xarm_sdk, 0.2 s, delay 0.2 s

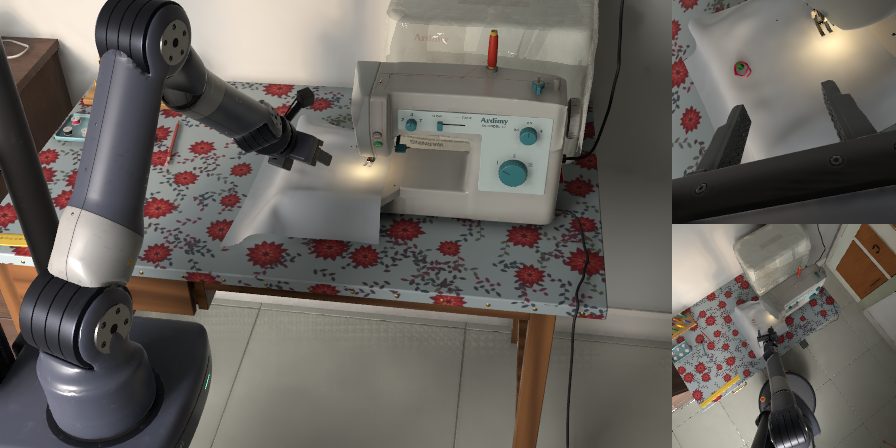R 233 576 156, 19 69 -70, 95 -32 -5, 66. Camera 571 -722 1077, -17 76 -63, 98 18 -5
arm.set_servo_cartesian([233.3, 576.3, 156.1, -175.9, -45.7, 68.6])
arm.set_gripper_position(513)

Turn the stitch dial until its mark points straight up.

arm.set_servo_cartesian([271.6, 539.4, 163.1, -175.3, -52.2, 69.8])
